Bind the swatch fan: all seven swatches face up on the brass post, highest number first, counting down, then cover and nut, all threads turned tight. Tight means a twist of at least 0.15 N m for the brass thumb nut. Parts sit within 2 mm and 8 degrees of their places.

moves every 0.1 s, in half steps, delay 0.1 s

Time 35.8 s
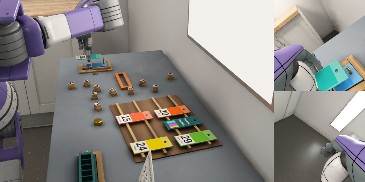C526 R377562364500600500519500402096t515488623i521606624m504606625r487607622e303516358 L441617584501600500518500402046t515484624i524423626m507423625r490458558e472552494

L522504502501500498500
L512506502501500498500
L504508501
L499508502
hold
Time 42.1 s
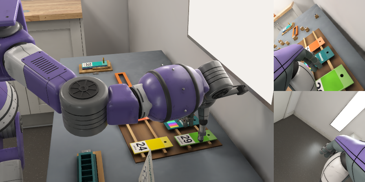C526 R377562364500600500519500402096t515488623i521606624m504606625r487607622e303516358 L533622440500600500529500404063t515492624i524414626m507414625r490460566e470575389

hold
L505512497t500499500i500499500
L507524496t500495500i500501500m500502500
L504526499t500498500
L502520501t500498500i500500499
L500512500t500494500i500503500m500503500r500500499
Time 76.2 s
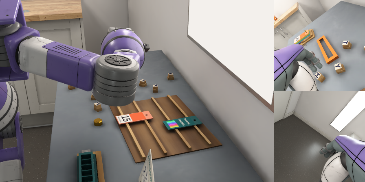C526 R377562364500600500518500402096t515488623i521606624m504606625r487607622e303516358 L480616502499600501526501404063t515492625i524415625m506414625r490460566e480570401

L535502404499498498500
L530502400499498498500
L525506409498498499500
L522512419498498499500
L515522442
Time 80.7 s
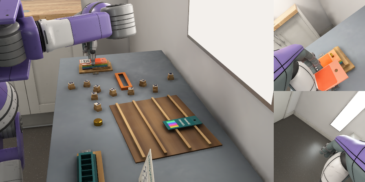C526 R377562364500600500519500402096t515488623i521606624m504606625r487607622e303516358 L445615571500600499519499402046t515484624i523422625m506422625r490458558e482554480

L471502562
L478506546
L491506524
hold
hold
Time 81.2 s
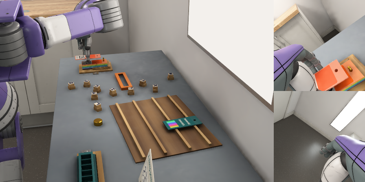C526 R377562364500600500519500402096t515488623i521606624m504606625r487607622e303516358 L439616584500600500519500402046t515484624i523422625m506422625r490458558e471553494

hold
L515502500
L527504502501500498500
L530504503
L525504501
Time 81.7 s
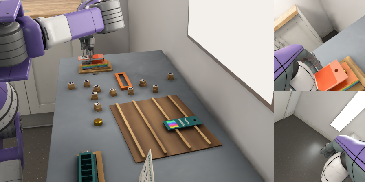C526 R377562364500600500519500402096t515488623i521606624m504606625r487607622e303516358 L443617584501600500519500402046t515484624i523422625m506422625r490458558e473554493

L515506500
L504508499
L501506498
L499504498
L498504501
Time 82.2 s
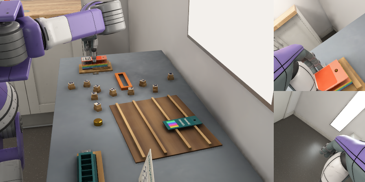C526 R377562364500600500519500402096t515488623i521606624m504606625r487607622e303516358 L445619584501600500519500402046t515484624i523422625m506422625r490458558e473554492

L499502504
L501502502
L504502499
L502502499
L498502499
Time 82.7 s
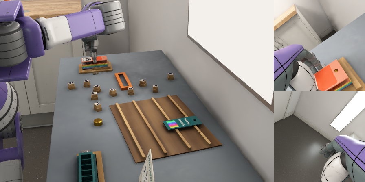C526 R377562364500600500519500402096t515488623i521606624m504606625r487607622e303516358 L445619584501600500519500402046t515484624i523422625m506422625r490458558e473555493

hold
hold
hold
L500504500
L502510501499502502500
L502512501499502504500
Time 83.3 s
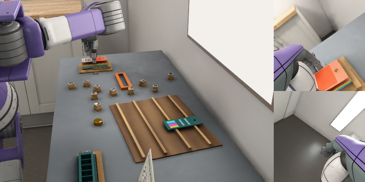C526 R377562364500600500519500402096t515488623i521606624m504606625r487607622e303516358 L445620584500600500518500402046t515484624i523422625m506422625r490458558e473555493

L500510500
L500504500
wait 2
Lt501497500i500502500m500502500
Lt500501500i500501500m500501500
L500498500i500499500m500499500
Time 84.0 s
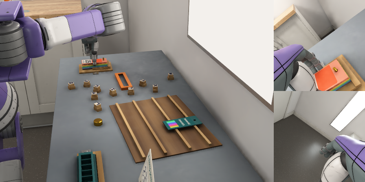C526 R377562364500600500519500402096t515488623i521606624m504606625r487607622e303516358 L445622584499600500518500402047t515484624i523422625m506422625r490458558e473555493

L500494500t500501500i500498500m500498500
L502484499t500502500i500497500m500497500
L507474492t500503500i500497500m500497500
L517474472t500506500i500494500m500494500r500501503
L532478449r500501505
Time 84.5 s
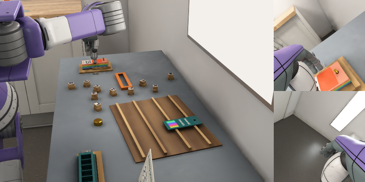C526 R377562364500600500519500402096t515488623i521606624m504606625r487607622e303516358 L446618583499600500518500402054t515488624i523419625m506419625r490458558e475554490

L546486430500498500500r500501506
L556496417500498500500r500500505
L557500415500498500500r500500503
L558502411
L557502413498496499500
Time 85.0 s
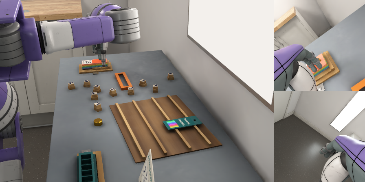C526 R377562364500600500519500402096t515488623i521606624m504606625r487607622e303516358 L460615562499600501519501402062t515492624i523415625m506415625r490460565e488557466

L557502413
L558502411499498502500
L558502411499498502500e507528400
L559502413498496499500e499532398
L557502415e492526408
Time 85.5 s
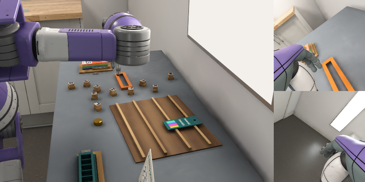C526 R377562364500600500519500402096t515488623i521606624m504606625r487607622e303516358 L476616538499600501522501402062t515492624i523415625m506415625r490460566e492564438

L557502413498498499500
L557502413500498500500
L559502413500498500500
L557502415498498499500
L557502415498496499500
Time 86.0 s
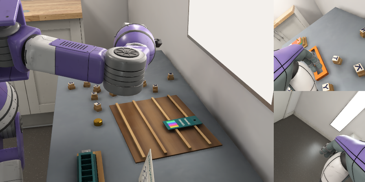C526 R377562364500600500519500402096t515488623i521606624m504606625r487607622e303516358 L492616514500600501524501403062t515492624i523415625m506415625r490460566e486570413

L557502415
L560502411
L557502413498498499500
L557500415498496499500
L560500411
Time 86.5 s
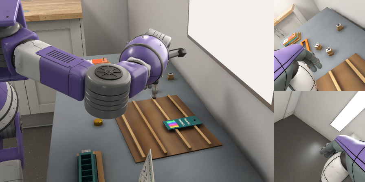C526 R377562364500600500519500402096t515488623i521606624m504606625r487607622e303516358 L508617490500600500527500404062t515492624i523415625m506415625r490460566e477573398

L560502411500498500500
L556504417500498500500e484498478
L553506422498498499500
L546510430
L534522450
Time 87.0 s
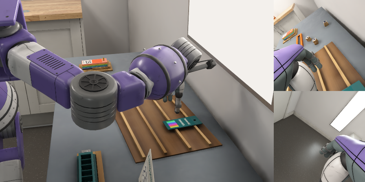C526 R377562364500600500519500402096t515488623i521606624m504606625r487607622e303516358 L522617469500600500529500404062t515492624i523415625m506415625r490460566e473574393

L521528471
L508520486
hold
L500500500
hold
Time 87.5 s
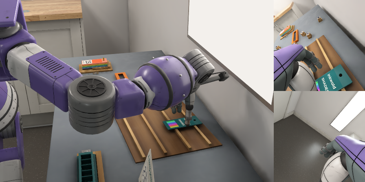C526 R377562364500600500519500402096t515488623i521606624m504606625r487607622e303516358 L527622461500600500529500404062t515492624i523415625m506415625r490460566e472576393

L500502500t500497500i500502500m500503500
L500514500t500496500i500501500m500502500
L500524500t500492500i500503500m500504499r500500498
L501526498t500499500i500501500m500501500r500500501
L501522498i500501500r500500501
hold
